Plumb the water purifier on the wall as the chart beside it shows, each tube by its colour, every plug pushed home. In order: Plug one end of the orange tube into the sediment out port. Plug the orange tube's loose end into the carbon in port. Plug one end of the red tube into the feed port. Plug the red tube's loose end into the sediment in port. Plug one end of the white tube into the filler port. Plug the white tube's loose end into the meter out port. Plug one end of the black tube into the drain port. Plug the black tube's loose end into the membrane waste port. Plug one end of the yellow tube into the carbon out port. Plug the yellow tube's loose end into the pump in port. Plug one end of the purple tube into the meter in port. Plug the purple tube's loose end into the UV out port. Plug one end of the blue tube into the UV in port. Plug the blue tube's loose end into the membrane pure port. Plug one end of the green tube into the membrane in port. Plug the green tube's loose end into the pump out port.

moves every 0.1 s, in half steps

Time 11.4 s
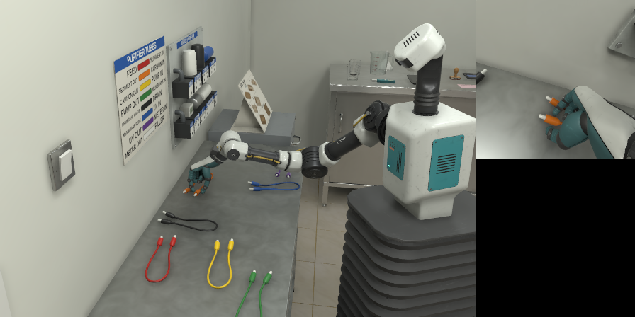C524 R463711650489596472407500537014t515526624i515568625m507543572r490541564l478539558e571681646

Ri500502501m500500502r500500502l501500502
Ri500501500
Rt500499500
R505490505
R510476519
R516464535m500500501
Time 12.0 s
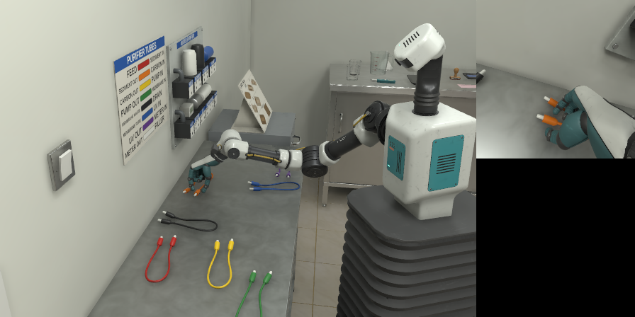C524 R463710651489596472407500537016t515525624i515569625m507543574r490541566l479539559e571680648

R525460550
R527462554
R527466548
R519472532
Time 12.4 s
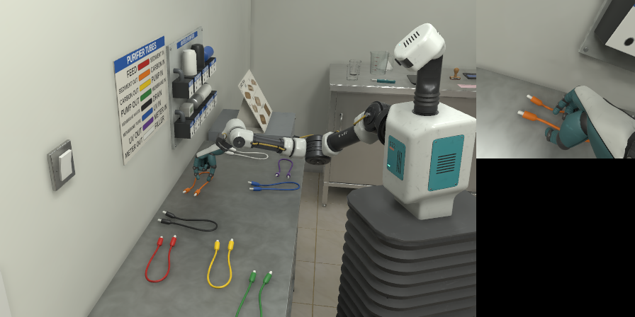C524 R468703662489596473407500537016t515525624i515569625m507543574r490541566l479539559e576673660

R511484513
hold
R502496499
hold
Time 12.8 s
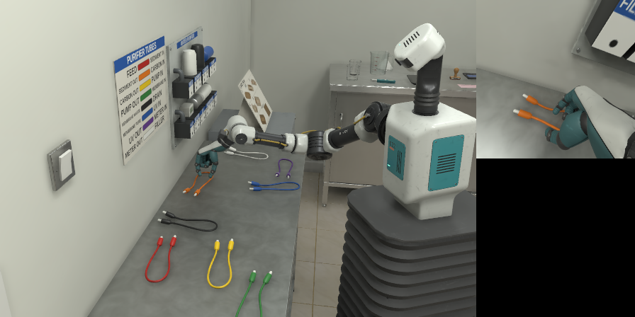C524 R469701664489596472407500537016t515525624i515569625m507543574r490541566l479539559e577671662

hold
hold
R504496499
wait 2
R502496500
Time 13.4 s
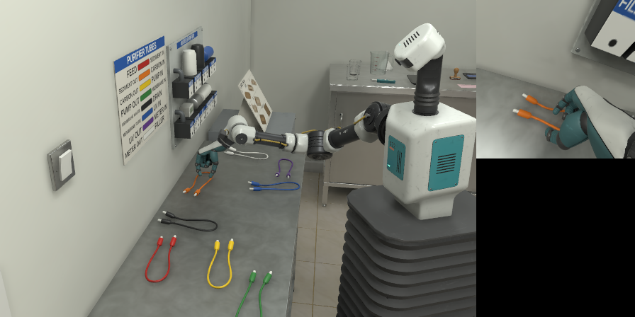C524 R469702664489596472407500537016t515525624i515569625m507543574r490541566l479539559e577671662

hold
R500496498
R496502484500496500500
R488510466502492500500
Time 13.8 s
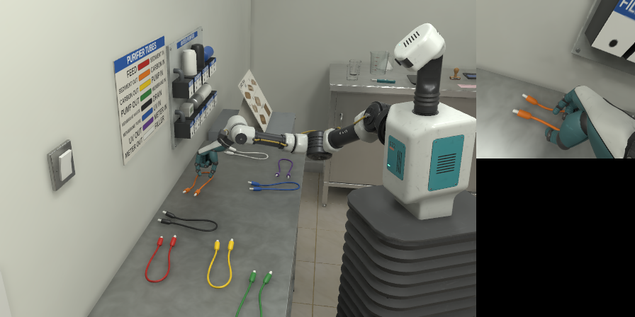C524 R469702663490596472407500536016t515525624i515569625m507543574r490541566l479539559e577671661

R479518451502488500500
R475520444502486500500
R477524451500488500500
R484528465
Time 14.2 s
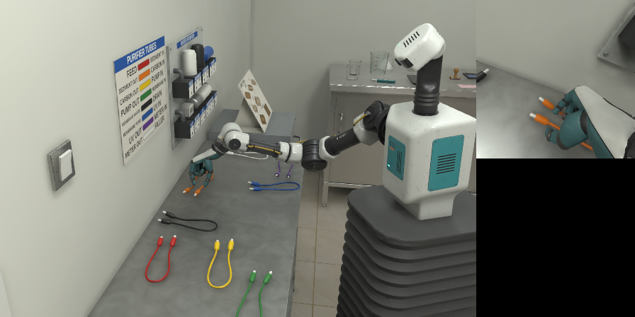C524 R464707653492596472404500527016t515525624i515569625m507543574r490541566l479539559e571677651

R493528480500498500500
R497524487
R500514492
hold
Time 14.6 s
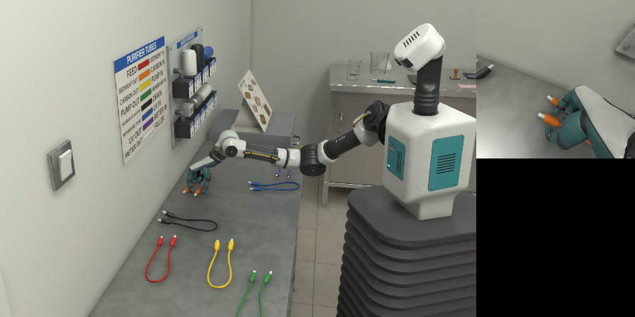C524 R462712650492596472404500527016t515525624i515569625m507543574r490541566l479539559e569679647

hold
Rt500502500i500497500
Rt501506499i501494499m500500499
Rt501517496i502484496m500500497r500500498l500500498
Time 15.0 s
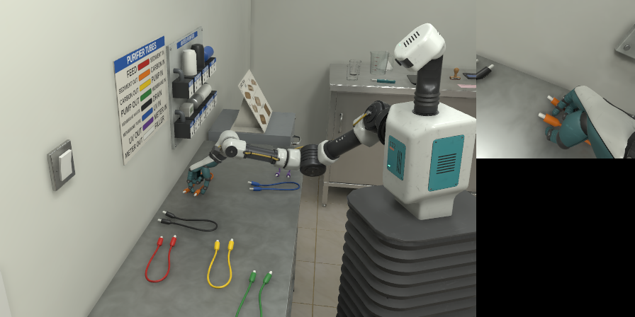C524 R463712650493596472404500527010t515529624i516564625m507543574r490541566l479539559e569679647

Rt503526491i504476491r500500497
Rt502519494i503483494m500500497r500500497l501500497
Rt502520493i503480492m500500497r500500497
Rt503523491i503477490m500500497r500500497l501501498
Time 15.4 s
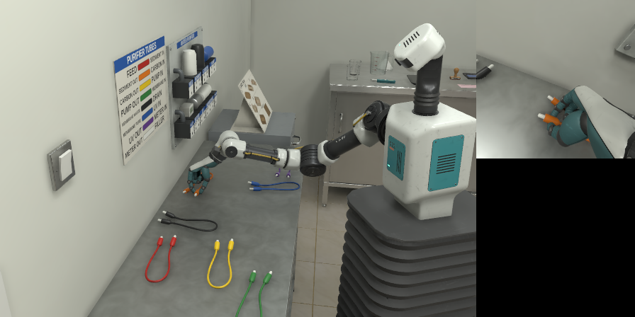C524 R462712650492596472404500527002t515535623i518559624m507543569r490541562l479539556e569680647

Rt504530485i504471484m500500497l500500498
Rm500500497r500500497l500500498
Rt505534483i507468483m500500497l500500498
Rm500500497r500501497l500501498
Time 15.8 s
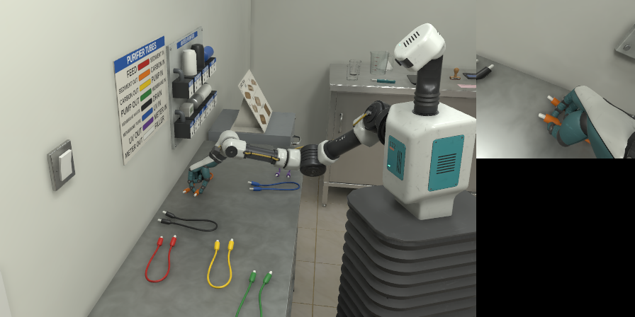C524 R463712650492596472404500527001t515535623i516559624m507543566r490541559l479540553e569679647

hold
Ri507468482m500501498r500501498l500501498
hold
hold
Rm500501499r500501499l500501499
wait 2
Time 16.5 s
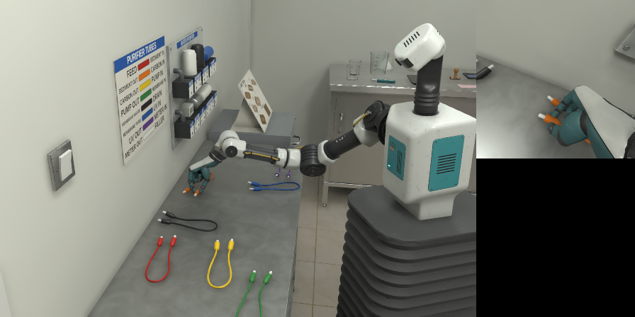C524 R462712650492596472404500527002t515535623i516559624m507545563r490542556l478542551e569679647

R512494486500502500500
R521488472500504500500
R533484459500508500500t505531485i506470484r499501500
R539482450500510500500t503524490i504477490m500500499r499501499
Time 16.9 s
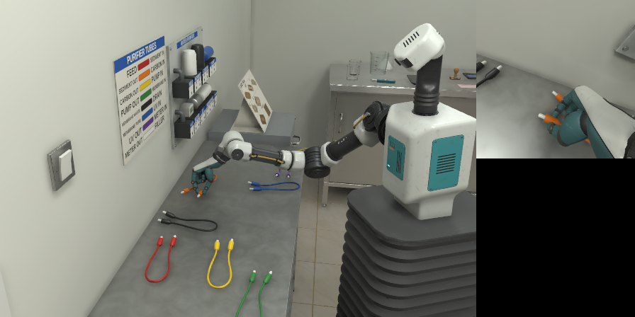C524 R467711645491596473405500531002t515535623i516559624m507545563r490543556l478542551e573682648

R546488440500512500500t503522491i504479491
R550492434500512500500t504525489i504475488
R552496435500512500500t505529487i504472486
R552496435500510500500t506532484i507469483m499500501
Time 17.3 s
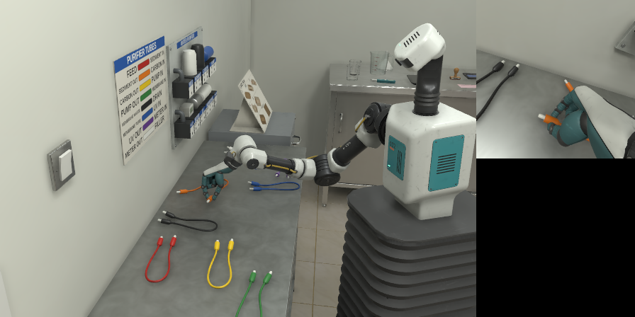C524 R477710632488596474408499539002t515535623i516559624m507545562r490543555l478542550e581689646

R550496434500508500500t506534483i507468482
R550496432500508500500t506536482i507466481
R550496434498506500500
R550496432498506500500
